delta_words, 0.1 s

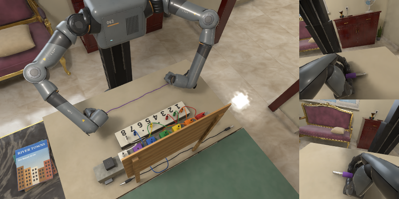R -338 1058 481, -40 90 -19, -25 10 96, 8, tips 18 29 107, 25 62 108, 6 44 75, -13 40 67. L 199 1058 787, 35 90 24, 71 -8 -70, 7, tips 18 -30 107, 25 -62 109, 6 -44 75, -13 -40 67. Base. Camera 1896, 3 86 52, 100 -3 0

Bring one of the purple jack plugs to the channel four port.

R down 1 close 3t499502500i500496500m500500499r500500500 L down 1 tipaway 0 close 3t500499500i500504500m500500500r500499500 B500500500
